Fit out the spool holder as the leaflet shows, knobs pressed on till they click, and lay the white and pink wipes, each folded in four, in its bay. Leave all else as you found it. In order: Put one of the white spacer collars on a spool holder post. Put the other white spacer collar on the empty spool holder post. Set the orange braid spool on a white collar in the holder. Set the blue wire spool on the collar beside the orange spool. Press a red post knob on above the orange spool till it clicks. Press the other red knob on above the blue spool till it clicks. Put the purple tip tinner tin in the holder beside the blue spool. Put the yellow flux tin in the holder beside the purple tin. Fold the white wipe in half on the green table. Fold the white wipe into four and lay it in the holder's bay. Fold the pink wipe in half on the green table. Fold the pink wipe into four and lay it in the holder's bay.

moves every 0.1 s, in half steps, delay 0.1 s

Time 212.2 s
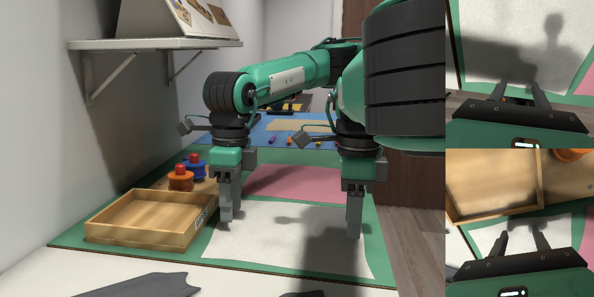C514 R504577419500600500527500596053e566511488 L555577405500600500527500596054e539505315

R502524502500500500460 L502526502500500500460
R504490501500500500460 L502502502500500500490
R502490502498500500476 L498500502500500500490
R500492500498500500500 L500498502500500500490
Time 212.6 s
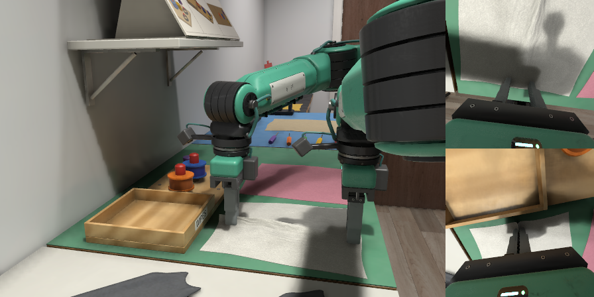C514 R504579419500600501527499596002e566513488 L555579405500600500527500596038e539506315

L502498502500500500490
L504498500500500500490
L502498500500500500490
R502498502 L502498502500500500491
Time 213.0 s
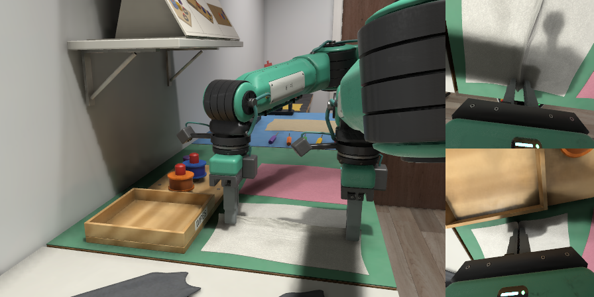C514 R504579419500600500527500596002e566512488 L555579404500600500527500596013e539506315

L502498502500500500493
hold
L502498500500500500495
hold
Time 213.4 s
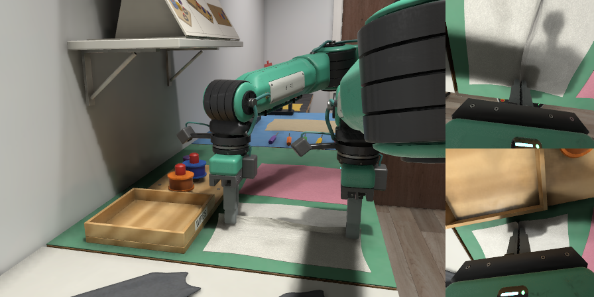C514 R504579419500600500527500596002e566512488 L555579405500600500527500596002e539506315

L502498502
R502496502
L502496502
hold
hold
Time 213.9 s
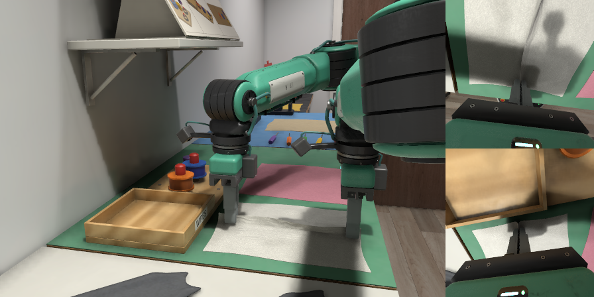C514 R504579419500600500527500596002e566512488 L555579405500600500527500596002e539506315

hold
R501480496493500505500 L500480496490500503500
R501460490483500510500 L499460492481500506500
R499440488474502515500 L499440490471498510500
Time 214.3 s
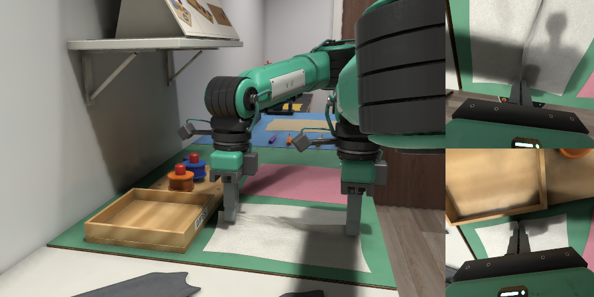C514 R504576418498600496527504596002e567512489 L555576404499600496527504596002e539504316

R498430486468502518500 L498430486467498510500
R498424484466502520500 L498424484465498510500
R498426482466502518500 L498424484463498511500e499430559
R498428484466500518500 L499426488463500511500e508406567
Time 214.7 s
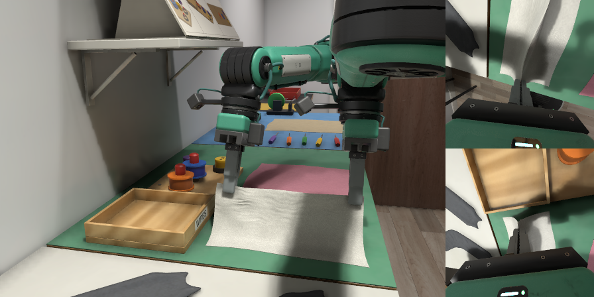C514 R503562414484595474526529592002e570510501 L554561401492596472525529592002e537493326

R501438494468500518500 L501436496465500508500e517394574
R509484527477502513500 L510482529477498507500e513432593
R518534562489500507500 L518534562488498503500e501494607
R520566582496500502500 L520566580
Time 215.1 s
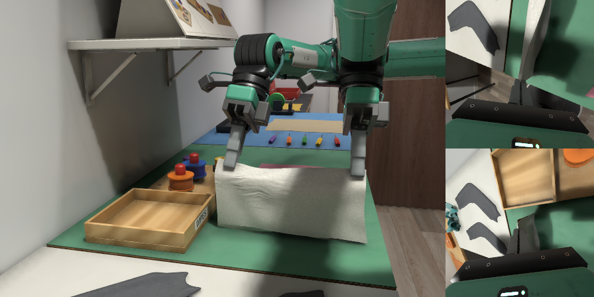C514 R504554417474586457522549584002e575512512 L555554403487587452522549584002e539474342

R522572582 L522572584
R524572578 L524572580
R524568578 L524570578
R520558566 L520558566
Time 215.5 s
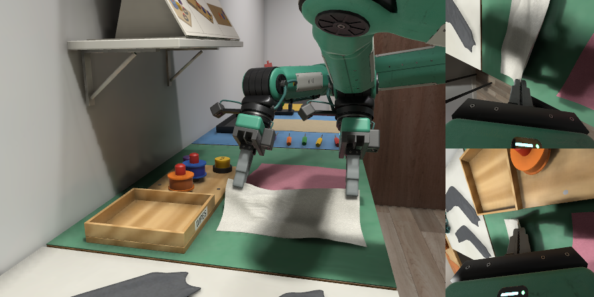C514 R508570435474586456522550584002e585521526 L559569421487586451522550584002e539483365

R514542549 L516544548
R509522523 L507522523
L502506504
R501498496
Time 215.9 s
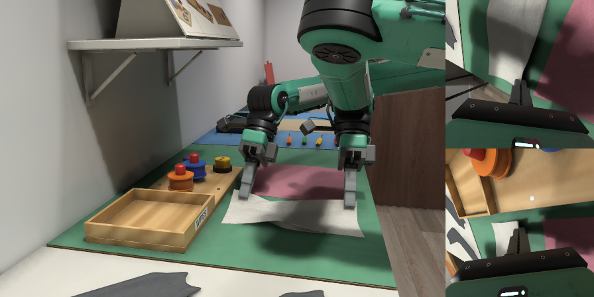C514 R511578444474586456522550584002e592526533 L562577431487587452522550584002e540492377

L502498498
hold
hold
R500498498
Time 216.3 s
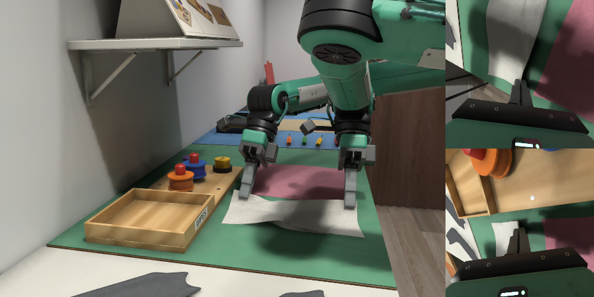C514 R511578444474586456522550584002e592526533 L562577430487587452522550584002e540492377

hold
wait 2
R502496498500500500522 L502498498500500500522
L502496498
hold
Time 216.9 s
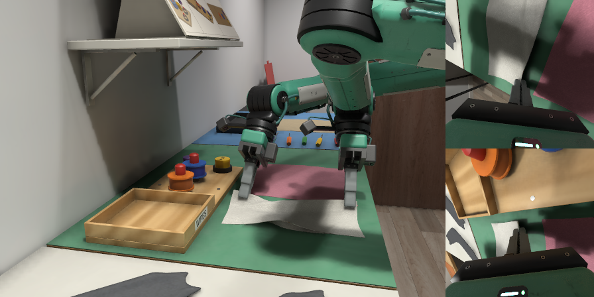C514 R511578444474586456522550584012e592526533 L562577430487587452522550584010e540492377

R502496500 L502498502
R505480509 L503480510e505486509
R509460521500504498500 L504462514500506500500
R518452532501522492500 L491456495505524495500
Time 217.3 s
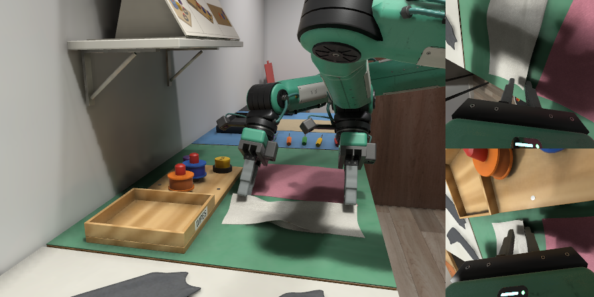C514 R511576444474586456522550584024e592525534 L562575431487587452522550584024e541490377

R528458533502542482500 L478460468510544487500
R529472527503554475500 L465472444514558482500
R531486520503558473500e503474508 L460488434516562482500
R532492518503560473500e498474502 L456494437516564482500
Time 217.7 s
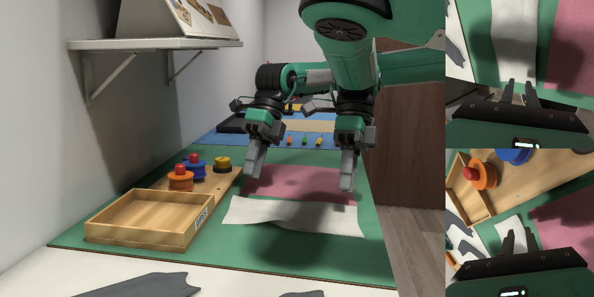C514 R516568452473589464549545575024e595519538 L558567426482591462549542576024e538485365

R536494512503562473500 L457496445516564482500
R540496499501562474500 L452496456516566482500e501508381
R543498487501560474500 L449498466516566482500e507514392
R546498478503560473500 L445498477516564482500
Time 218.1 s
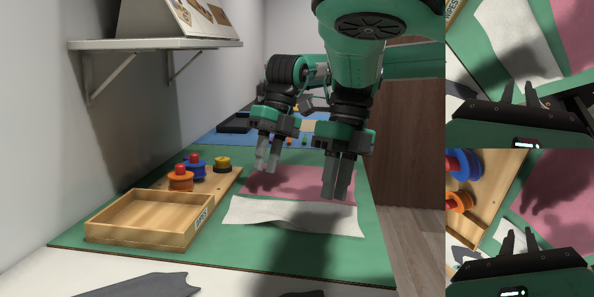C514 R523567454477595477585531544024e595515539 L548567414482597484585524547024e537485337

R549500472503560471518 L444500485516564482518
R545506460503560471500 L447504494514564482500
R538508451503558473537 L452506506514564484537
R528508448502548480500 L465508514512552486500
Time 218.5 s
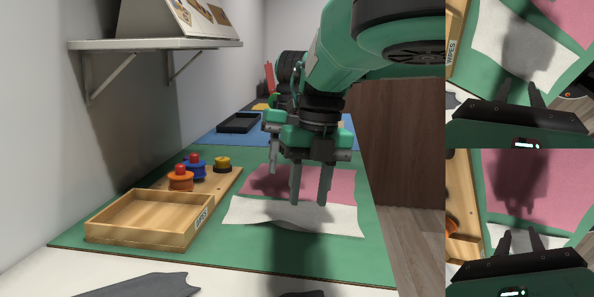C514 R533567448489598487599512502042e590513534 L536567411492600502600508504042e539491320

R518508451500536486500 L480508521509538491500e496522502
R510504471501520492500 L494504515505522495500e497508508
L501500506
hold
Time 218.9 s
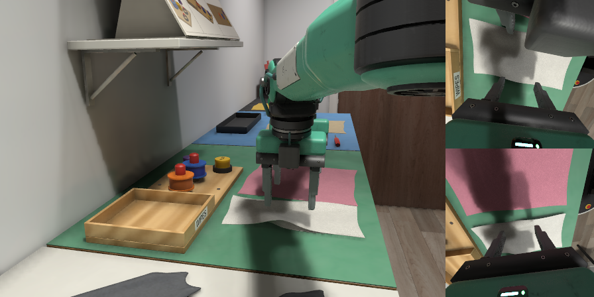C514 R537569438497599490597500474064e583514526 L530569414502599510597500475064e539495318

hold
hold
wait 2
R500500502
hold
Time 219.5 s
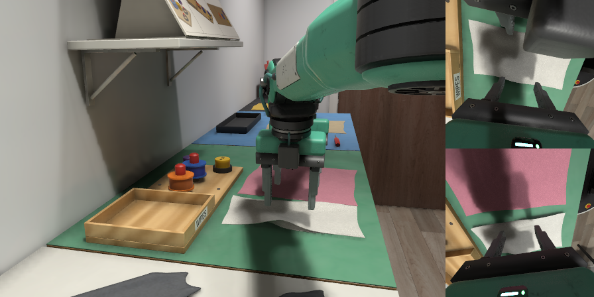C514 R537569438497599490597500474064e583514526 L530569414502599510597501474064e539495318

hold
hold
R497514494 L502514504
R493530491e492514487 L503530506
R493544491500502500500e495520489 L503542506500502500500
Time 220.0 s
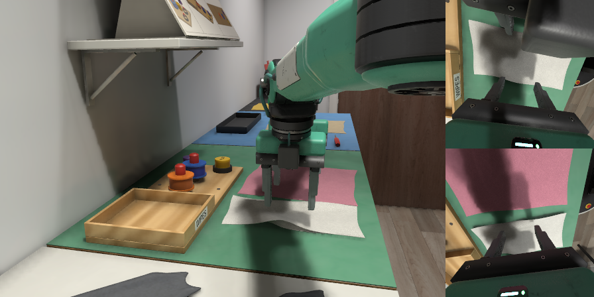C514 R536570438497599490597500474064e583515525 L530570415502599510597501474064e538496318

R493546495e497524490 L503544506
R498542496e499524494 L502538504
R500532498500500500460e500518496 L502528502500500500460
R502520500500500500490e500508498 L502520500500500500490
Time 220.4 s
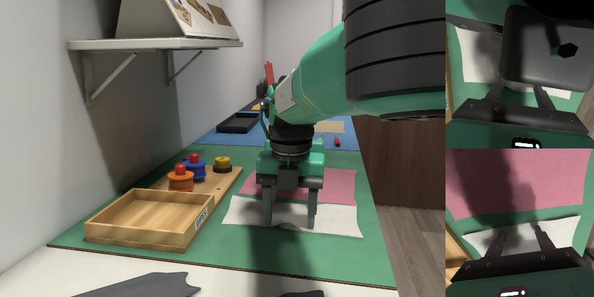C514 R535580437497599490596500474062e582519523 L531579416502599510596500474064e537500321

R500522502500500500490e502508502 L500520500500500502490
R498522502500500500490e502512500 L498520498500500502490
R500522502500500500490 L498520498500500502490
R500522502500500500490 L496520499500500502490
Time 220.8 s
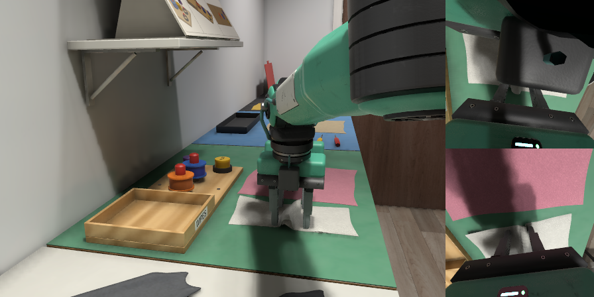C514 R535580436497599490597500474028e582519523 L531579416503599510596500473044e537501321

R502522502500500500490 L498520498500500502490
R502522502500500500490 L498520498500500502490
R502520502500502500490 L498518498500500502490
R502510502500502500490 L498508498500500502490
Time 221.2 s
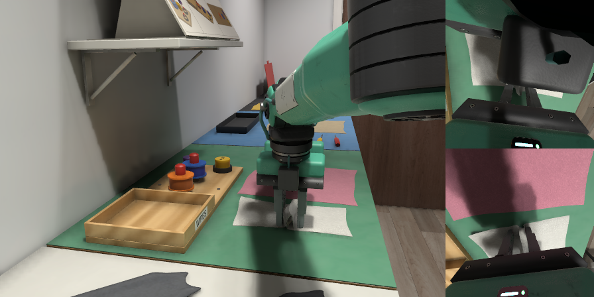C514 R534580437497599490597500474026e582519523 L531579416503599510596500473026e537501321

R502500502500500500491 L500498498500500502490
R502496500500500500492 L500496500502500502492
R504496500500500502494 L502496500502500502494
R504496500500500502494 L504496498500500502495
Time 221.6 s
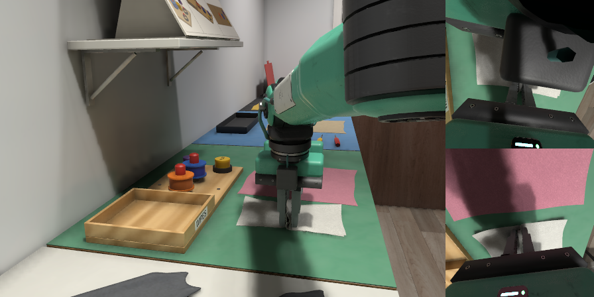C514 R534580437498599490596499473011e582519523 L530579416503599510596500474010e537500321

hold
L502498500
hold
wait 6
R502500500500500500520
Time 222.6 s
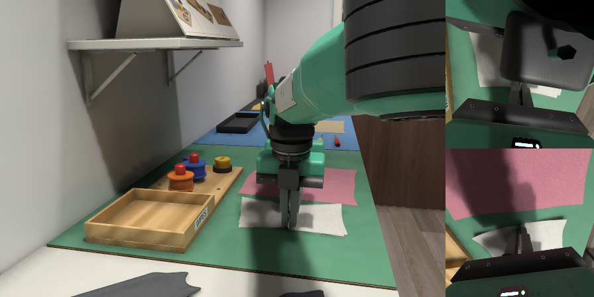C514 R535579437497599490596500473008e582519523 L531578416502599510596501474003e537500320

hold
hold
hold
hold
R498498502
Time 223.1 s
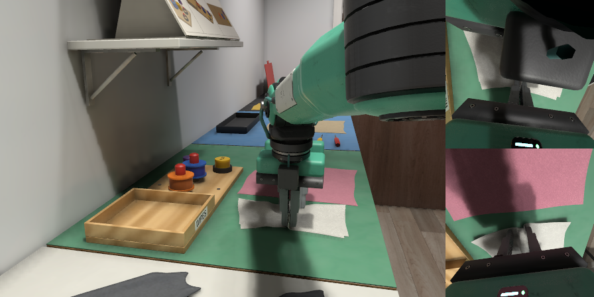C514 R535580437497599490596500473028e582519523 L531578416502599510596501474003e537500320

R494498503500500500472
hold
hold
hold
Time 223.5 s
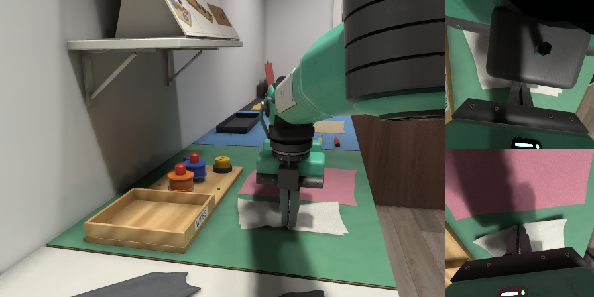C514 R534579437497599490596500473003e582519523 L531578416502599510596501474003e537500320

hold
R506500499
R508500499
R508500499
hold
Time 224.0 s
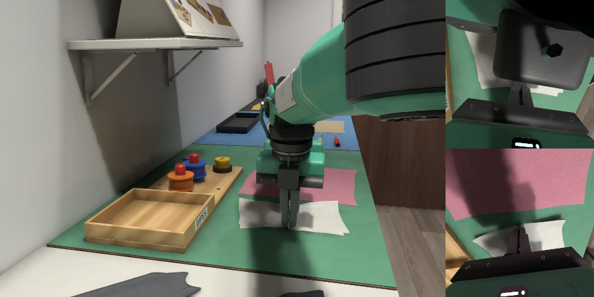C514 R534579437497599490596500473003e582519523 L531578416502599510596501474003e537500320

hold
hold
R502472500 L502470500
R502440500 L502438500
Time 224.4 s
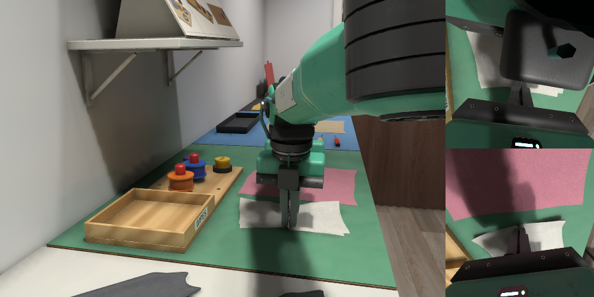C514 R535579437497599490596500473003e582519523 L531578416502599510596501474003e537500320

R502410500 L502410500e505458495
R500398498502500502500 L502398498500500502500e509448491
R487394494503500510500 L487392494503500510500e512448486
R474404487506498519500 L474402485504500520500e517450474
